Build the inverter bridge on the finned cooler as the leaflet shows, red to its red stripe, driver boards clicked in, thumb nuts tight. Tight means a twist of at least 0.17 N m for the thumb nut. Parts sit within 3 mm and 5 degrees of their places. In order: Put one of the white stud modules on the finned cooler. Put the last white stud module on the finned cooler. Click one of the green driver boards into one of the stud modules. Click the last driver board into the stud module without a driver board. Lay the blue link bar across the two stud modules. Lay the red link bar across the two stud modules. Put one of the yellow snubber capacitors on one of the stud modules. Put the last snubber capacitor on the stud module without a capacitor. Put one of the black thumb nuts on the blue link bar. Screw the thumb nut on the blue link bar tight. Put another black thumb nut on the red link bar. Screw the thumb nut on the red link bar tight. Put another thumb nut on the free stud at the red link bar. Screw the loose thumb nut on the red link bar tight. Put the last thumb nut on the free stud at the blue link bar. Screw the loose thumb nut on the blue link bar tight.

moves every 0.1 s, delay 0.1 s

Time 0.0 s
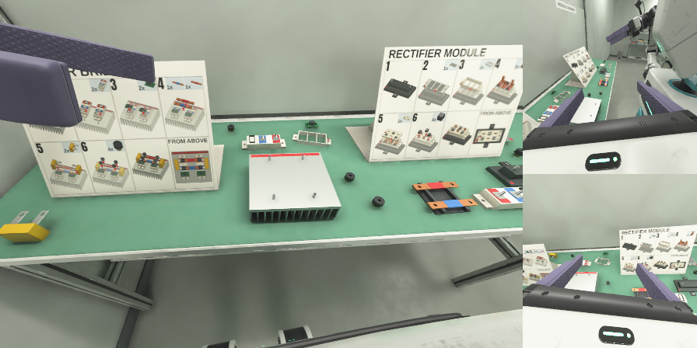C548 R575498306485553583597523502128e634514228 L475511284596525516522477405128e384563260

hold
R504501501498500497500
R510502501496500493500
R516504502494499489500
R521505503492499486500
R528513504492499486500
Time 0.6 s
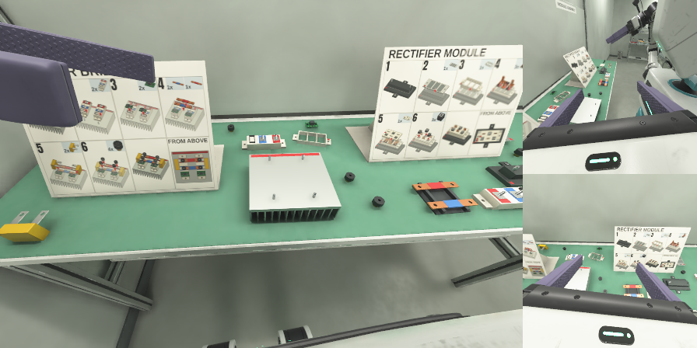C548 R581499307492561579599511502128e633511226 L475511284596525516522477405128e384563260

R535524504494499490500
R533527504496500495500e510533517
R523522503497501498500e507529516
R515516500498500499500e505527518
R513515501498500499500e503518501
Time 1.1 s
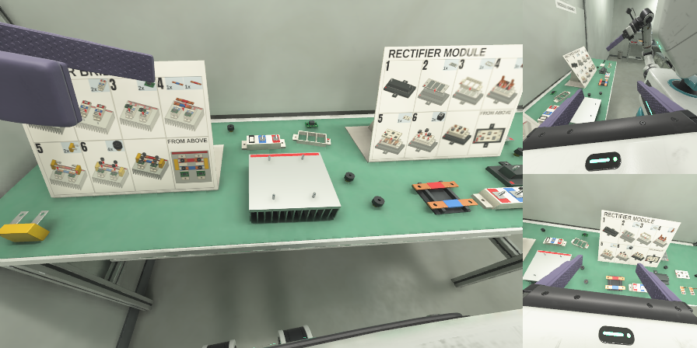C548 R596510309499568573600498503128e636521233 L475511284596525516522477405128e384562260

R514516501e501508477
R518520500498501500500e498503460
R527530501497500500500e494504447
R536539503496500500500e491507448
R539541503496499501500
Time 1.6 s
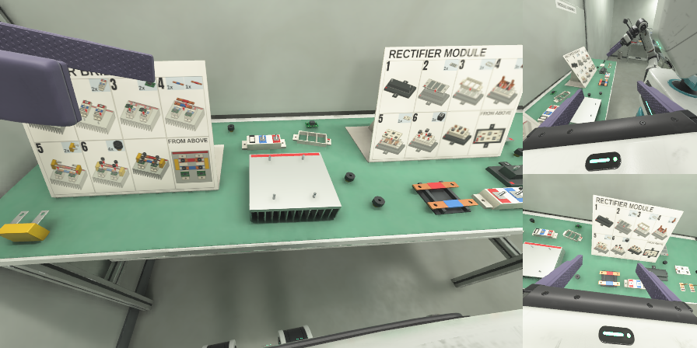C548 R607523310499572570600498503128e636527219 L475511284596525516522477405128e384563260

R538541503496499501500
R538540503496500500500
R538540503496500499500
R538541503496500499500
R538541503496500500500
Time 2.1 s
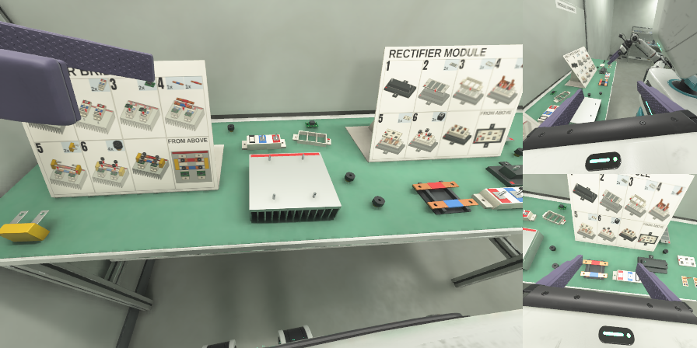C548 R629546312497577564600499505128e631531204 L475510284596525516522477405128e384562260

R538540503496500500500e501506501
R538540503496500500500
R537541503496500500500
R531540502497500499500
R517534502498500499500
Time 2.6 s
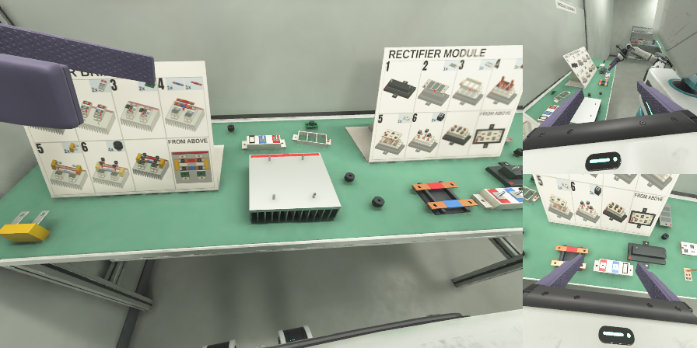C548 R649569313496581558600501506128e631534204 L475511284596525516522477405128e384563259

R506524501
R502511500
hold
hold
hold
hold
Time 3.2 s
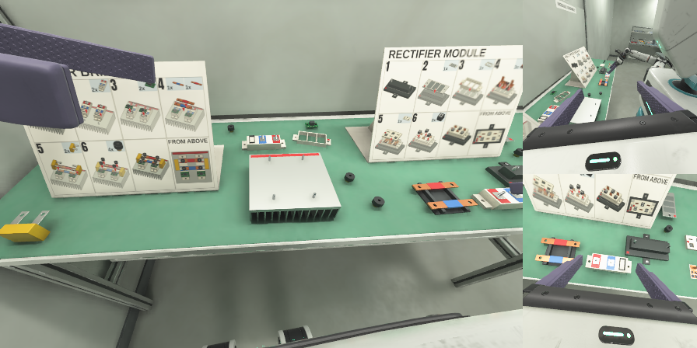C548 R652578313496582557600500506128e632534204 L475511284596525516522477405128e384563259

R500508504e502503503
R500517507e502505505
R500520509
R500519508
R500519507
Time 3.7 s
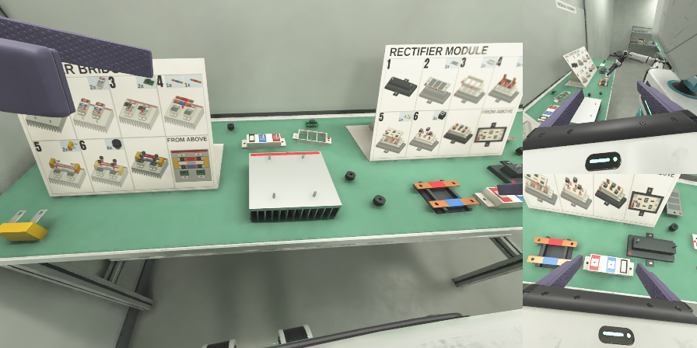C548 R652583317496582557600500506128e632534206 L475510284596525516522477405128e384562260

R500518507
R500511505
hold
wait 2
R500500500500500500470
hold
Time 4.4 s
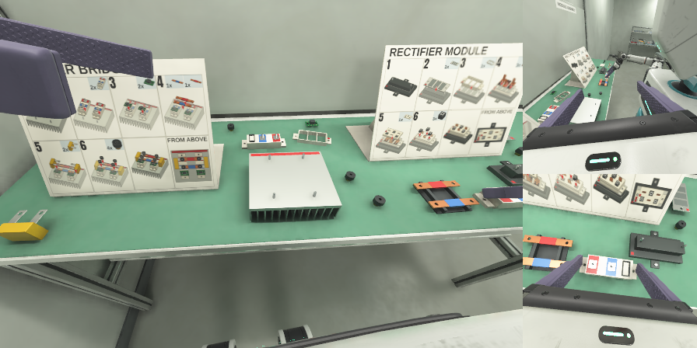C548 R652590319497582557600500506128e633534208 L475510284596525516522477405128e384562260

hold
hold
R500500500
hold
R499499499 L500500502
R494494498500498499500 L502501513500499503500
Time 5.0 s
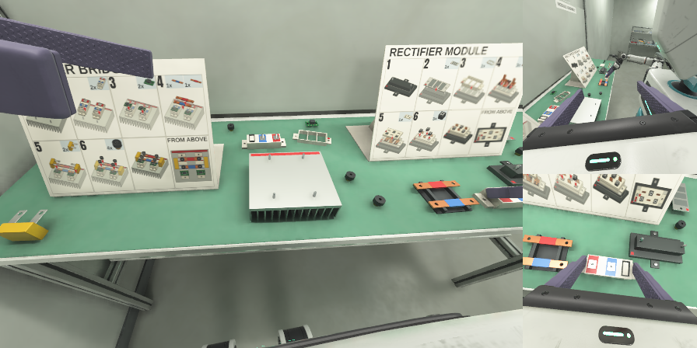C548 R652590319497582557600500506109e633534208 L475510284596525516522477405128e384562260

R490487496500497498500 L505502526500497507500
R493479497 L507502538500496510500
R498474499e500501500 L508503546500495511500
R505479502500501501500 L509503549500495512500
R510487505500502502500 L508504550500494513500
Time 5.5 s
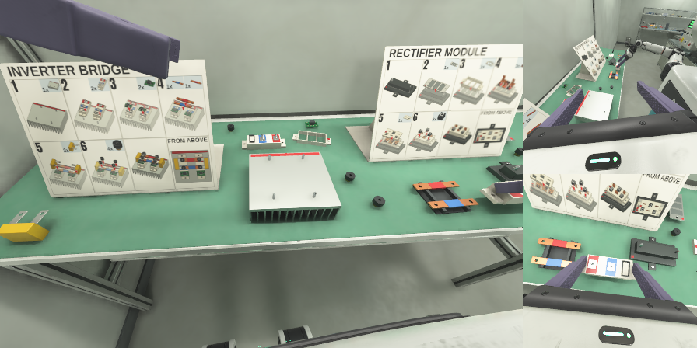C548 R650581318497582557600498508109e633535207 L479512303589540521531480407128e387552268

R508494503500502502500 L508504550500494513500
L508503550500494512500
R500499500 L507503550500494512500
L507502550500494512500
R500499500501500500500 L508502550500494513500
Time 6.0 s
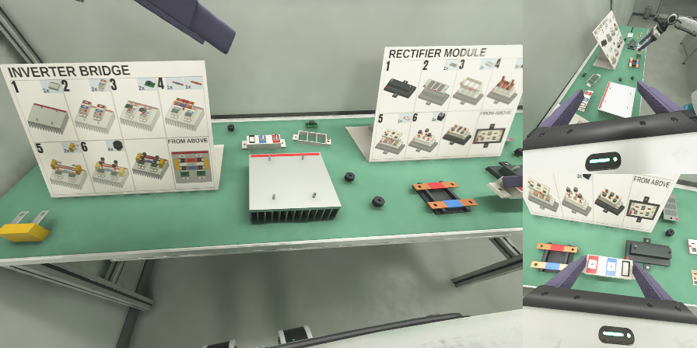C548 R652579319496582557600500506109e633534209 L484514330575560528543488410128e398535280

R500499500 L508503549500493513500
L507502549499493512500
L507502548499494512500
L506501540500495510500
L504501528501496507500
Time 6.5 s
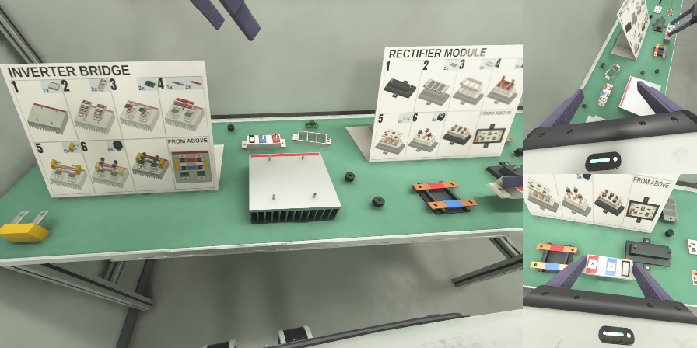C548 R652579319496582557600500506109e633534209 L488515356556577532553497415128e418516287

L501500514
L500500505501499501500
hold
L500499500
hold
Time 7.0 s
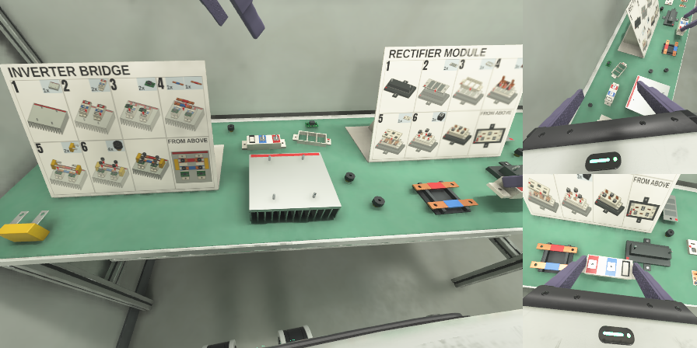C548 R652579319496582557600500506109e633534209 L489516362551579534555500417128e427510287

R500494500e500496500 L499495500e501498501
R500486500e500488500 L499488500e501490501
R500479499e500481500 L500480500e502481500
R499475499e500479501 L500475500e503475499
R500475500e500479501 L500475499e503475499
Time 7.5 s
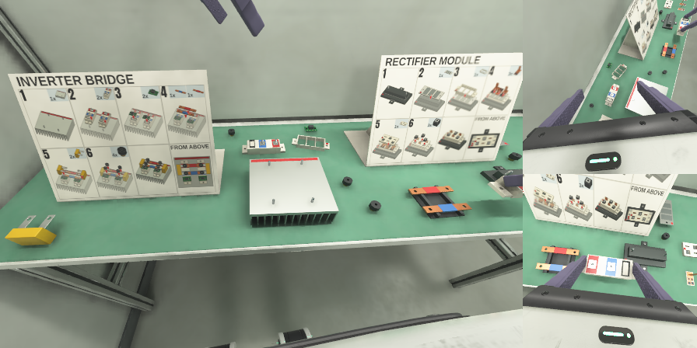C548 R652578319496582557600500506109e633536209 L488515362551579534556500417128e428511287

R500479500e500481501 L500480500e501480500
R500480500e500481500 L500482500e499482501
R500479500e500479500 L500481500e499481500
R500482499e500480500 L499483500e498483501
R500490500e500486499 L500491500e496490501
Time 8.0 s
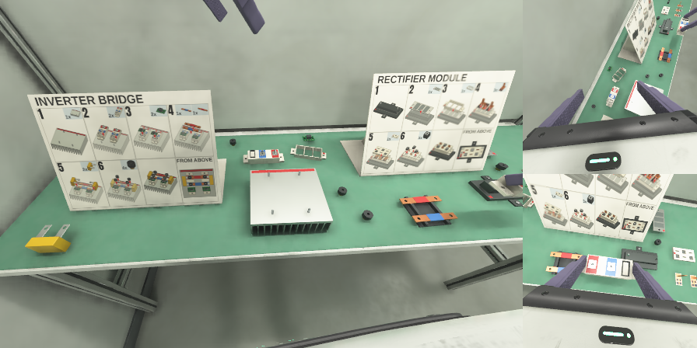C548 R652578319496582557600500506109e633535209 L488514362551579534556500417128e428510287

R500497500 L500498500e497497501
hold
hold
hold
hold
B496500497
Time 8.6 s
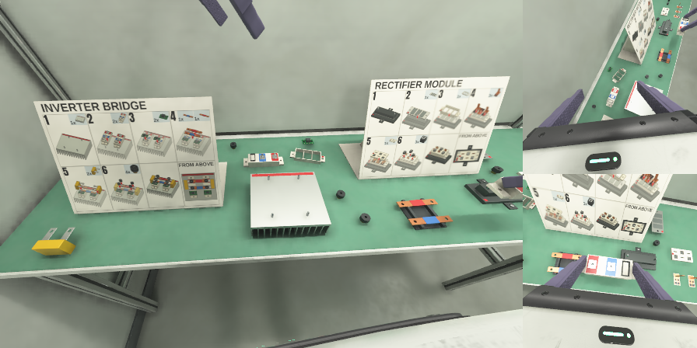C548 R652579319496582557600500506109e633535209 L488516362551579534556500417128e427510287

B485500490
B472500481
B459501473
R501498496 L502498497 B449502467
B442502463
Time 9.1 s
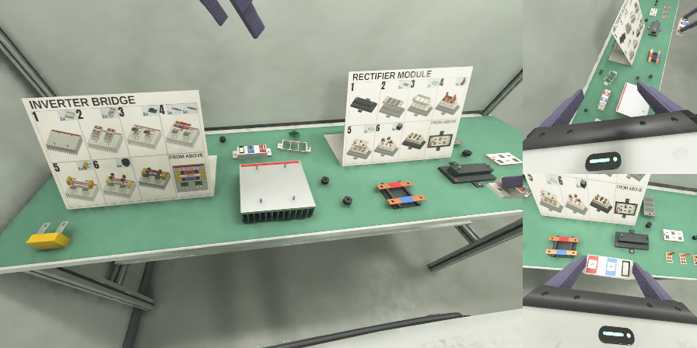C548 R652580319496582557600500506109e633534213 L489516362551579534555500417128e426510289

B440502461
L500499499 B442502461
B448502464
B457501470
B468501478
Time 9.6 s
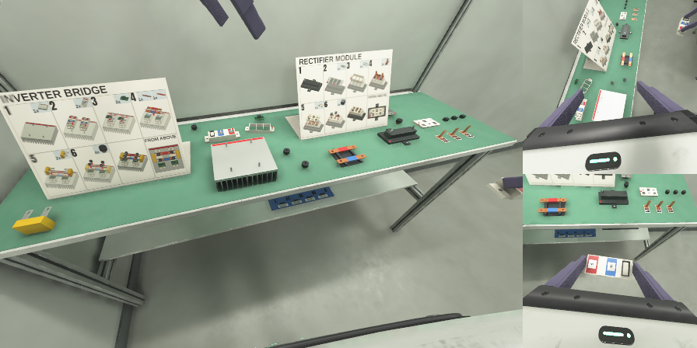C548 R652579319496582558600500506109e632535213 L489516362551579534556500417128e426510289

L498501502 B480501487
R499499503 L497501502 B493500497
B501500506
B502500514
B500500523
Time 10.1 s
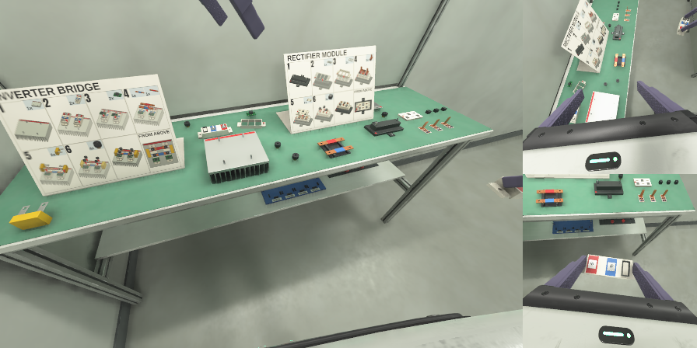C548 R652579319496582557600500506109e633535208 L488516362551579534556500417128e427510287

R499498499 B499500531
L499499499 B499500539
B500500546
B500500553
R499499500 L499500499 B500500559
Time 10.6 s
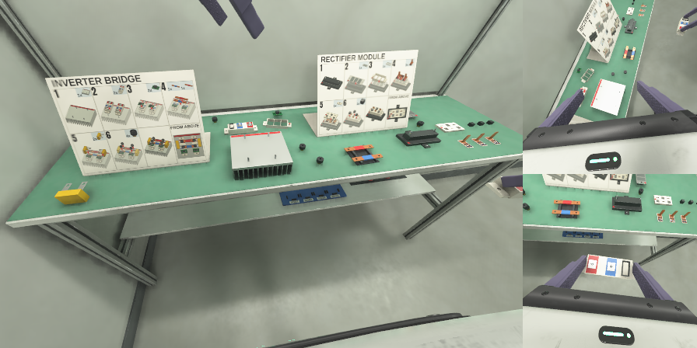C548 R652579319496582557600500506109e633534206 L488516362551579534556500417128e428510289

L498500499 B499500565
R499499500 B500500570
B500500574
B500500576
R499498500 B500500578
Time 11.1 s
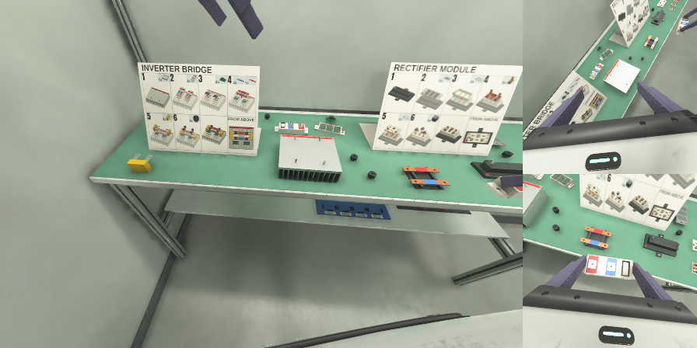C548 R652580319496582557600500506109e633534205 L488516362551579534556500417128e429510289

B500500580
B500500581
B500500580
B500500578
B500500575
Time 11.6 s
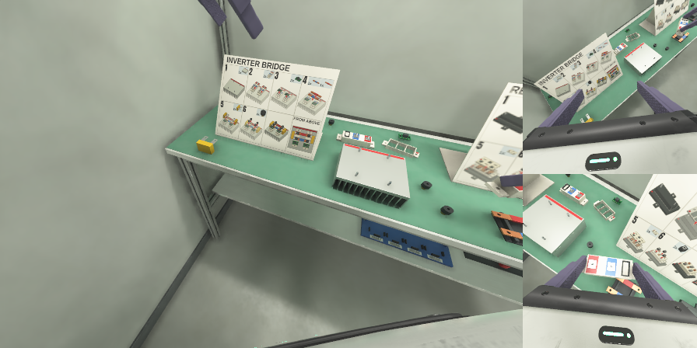C548 R652579320496582557600500506109e633534205 L488516362551579534556500417128e429510289

B500500571
B500500567
B500500563
R501499499 B500500557
B500500550
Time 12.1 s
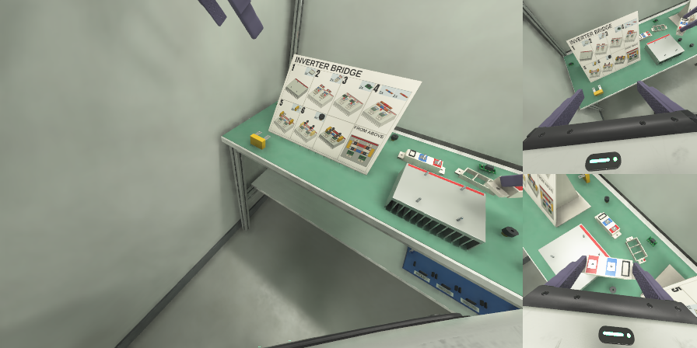C548 R652579319496582557600500506109e633534206 L488516362551579534556500417128e428510289

B500500543
R500499499 L501500500 B500500535
B500500527
R501499499 B500500519
R501499499 L501499499 B500500510
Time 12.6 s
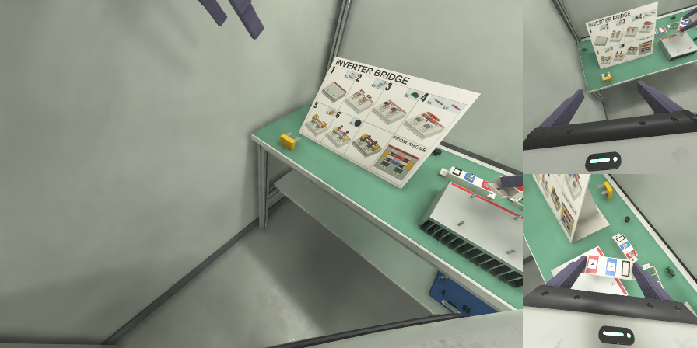C548 R652579319496582557600500506109e633534208 L488516362551579534556500417128e427510288

R501499498 B502500501
B507500489
B516500477
L501501502 B525499465
R500500501 B533498454
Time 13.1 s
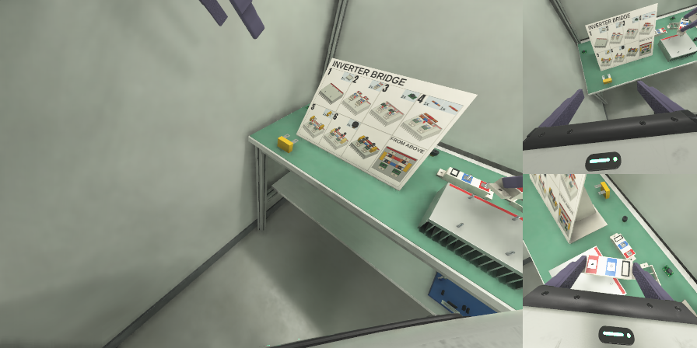C548 R652579319496582558600500506109e633534209 L488515362551579535556500417128e426510285

L502501501 B539498444
R501499499 B544498436
B548497430
B551496427
R501500500 L501501501 B552496426
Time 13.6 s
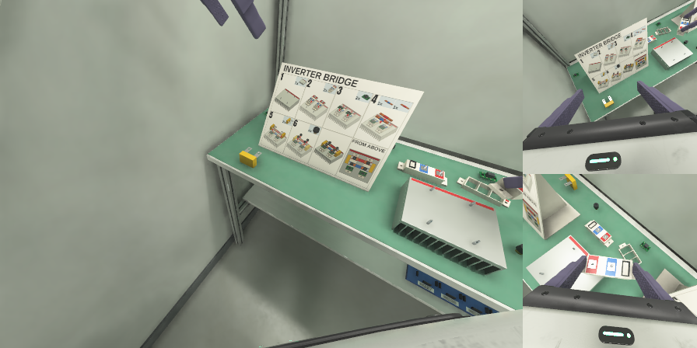C548 R653579318496582558600500506109e634534209 L489516362551579534556500417128e426510282

B551497427
B549497429
B545497435
B540498442
L500499499 B534498451
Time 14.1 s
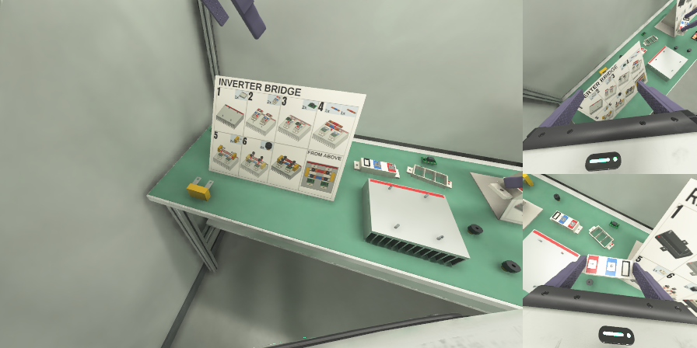C548 R653579318496582557600500506109e633534209 L489516362551579534555500417128e426510283

R499499499 B526499462
R499499500 L499499499 B518499474
L498499498 B509500486
R499498500 B502500493
L498499498 B499500490
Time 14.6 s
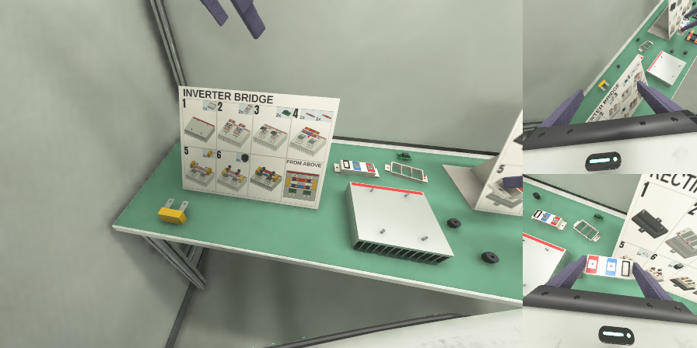C548 R652580319496582557600500506109e633534208 L489516362551579534556500417128e427510287

L499499499 B500500479
R501500499500500500500 L501500501 B501500466
L502500501 B501500455
B500500446
B500500439
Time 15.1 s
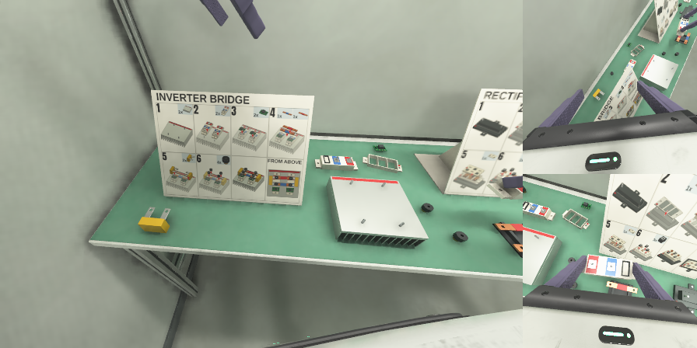C548 R653580319497582557600500506109e633534211 L489516362551579534555500417128e426510285

R500498499 B500500433
R500499499 L500500500 B500500428
L501500500 B500500425
R500499499 B500501424
B500501425
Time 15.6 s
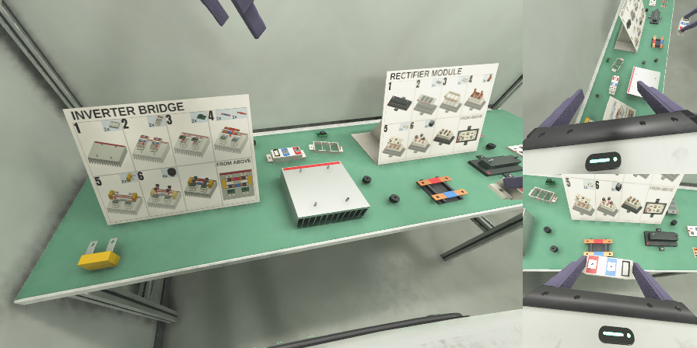C548 R653580318496582557600500506109e633534212 L489516362551579534555500417128e425510285

B500500427
B500499432
B500500438
L499500500 B500500446
B500500455
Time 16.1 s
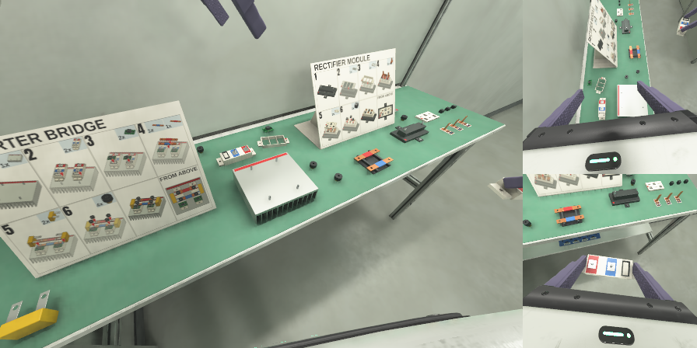C548 R653580318496582557600500506109e633534211 L489516362551579534556500417128e426510286

R499499501 L498500500 B500500465
B500500475
R499499501 B500500487
R498498501 L498500500
hold
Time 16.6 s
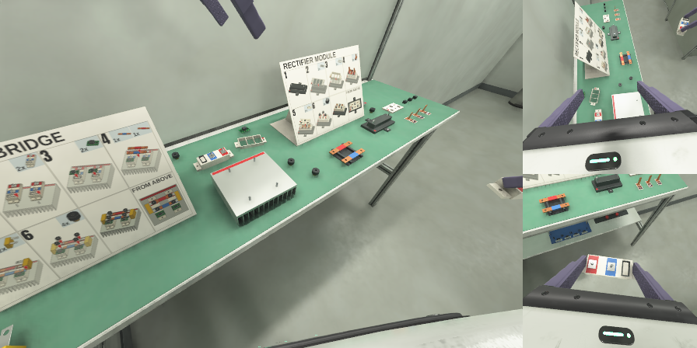C548 R652580319496582557600500506109e633534209 L489516362551579534556500417128e427510287

hold
hold
hold
R489499506497503499500 L485500498
R476498514493507498500 L469500495
R464497521490510497500 L455500494
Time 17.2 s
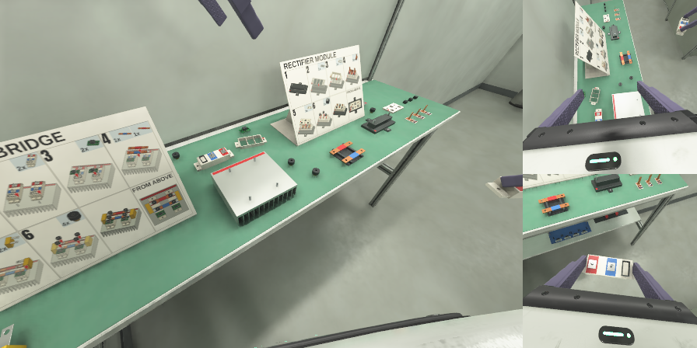C548 R650580320498583556600500504109e633533210 L486516362551579534556500417128e425511287

R458497524488512497500 L449501493
R456498525487512497500 L447500491
R455498525487512498500 L446500491
R454497525488513499500 L445500492
R454497525488513499500 L445500492
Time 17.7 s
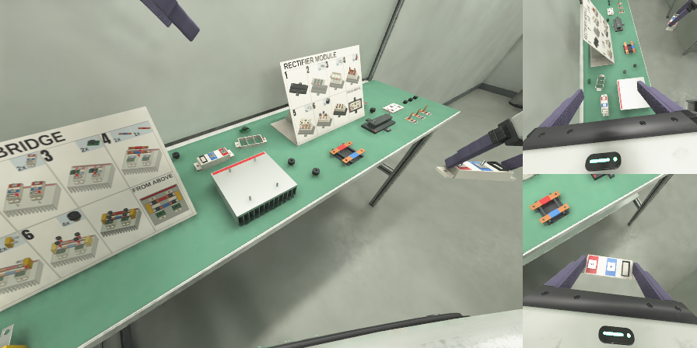C548 R628579333513593534598493483109e637531238 L459516357551579535556500417128e407515282

R455497525487513499500e477508577 L445500491
R454496525487512500500e468503573 L446500491
R452496524488512501500e462499566 L445501491
R451498522489512501500e460492554 L447500492e492497492
R448498515496510500500e469484535 L458500493e491490489
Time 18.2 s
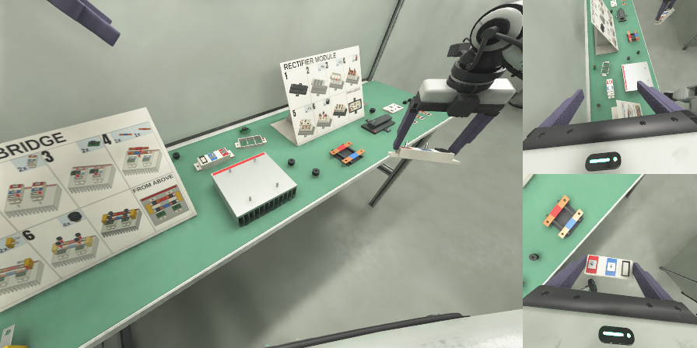C548 R603578346518598505591485462109e622535279 L428516353551579534555500417128e395515275

R446499508504509499500e481481518 L471500495
R446501502508509499500e485484513 L484498496
R446502499509508498500e484490513 L496500499
R446503499510508498500e480489515
R446502499509508498500e476490517
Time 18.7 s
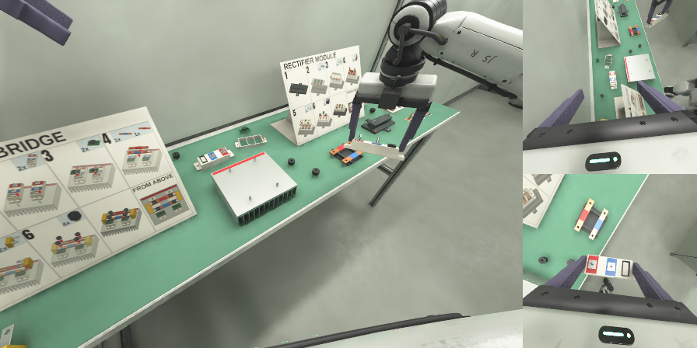C548 R573578351521597507582486445109e609527292 L414516350551579534555500417128e393511271

R446501499509508497500e469490520
R446502498509509497500e463486520
R446502498509509496500e457484519
R447501499509508496500e451482517
R447501499509508496500e445481514
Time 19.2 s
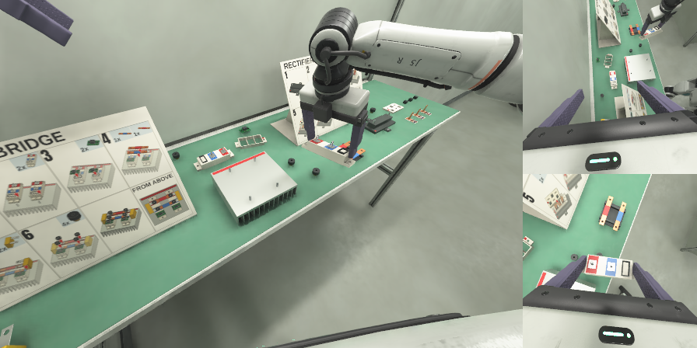C548 R543579350530593520571492430109e590519303 L414516351551579534556500417128e393511271

R447500498509508495500e441483510
R447501498508508495500e436488506
R448503498508508495500e434491500
R453510498508507495500e438501497
R461519498506505496500e448511496
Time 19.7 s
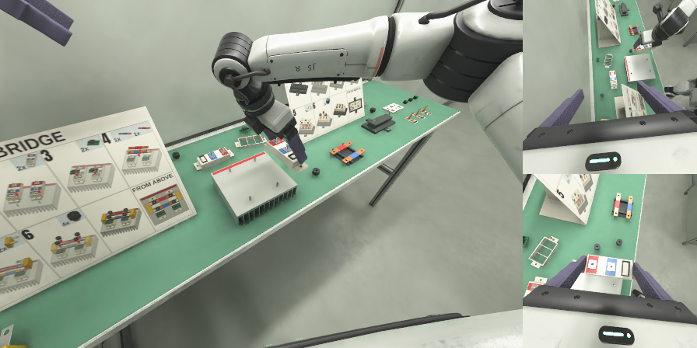C548 R514581349543586528558497419109e556512307 L414516351551579534556500417128e393511271

R478525499503503498500e470518499
R493525500e490514501
R501515500e501508502
R501504499500499500500e502503501
hold
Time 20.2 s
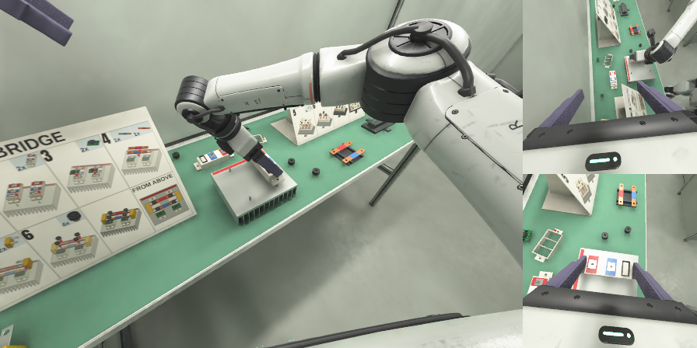C548 R503592348548582530553500415109e541519306 L414516351551579534556500417128e393511271

hold
hold
R500501501
R500503502
R500504501500501500500
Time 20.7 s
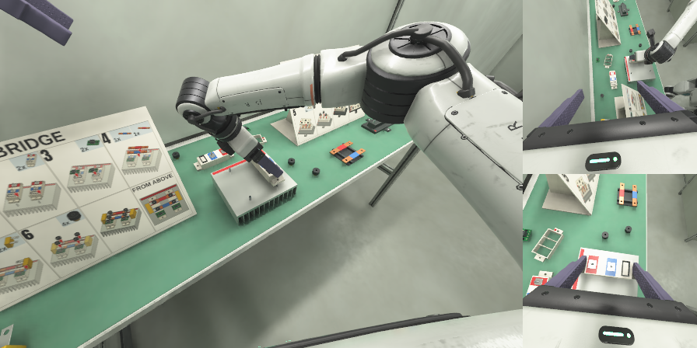C548 R503592349548582531554500416109e541519307 L414516351551579534556500417128e393511271

R500503500
R500503500
R500504500
R500504500
R500503499
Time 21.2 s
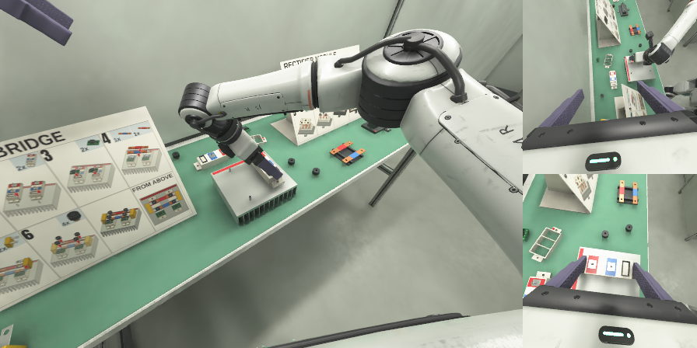C548 R503595349548582530553500415109e540520307 L414516351551579534556500417128e393511271

R500503499
R500504500
R500504500
R500504500
hold
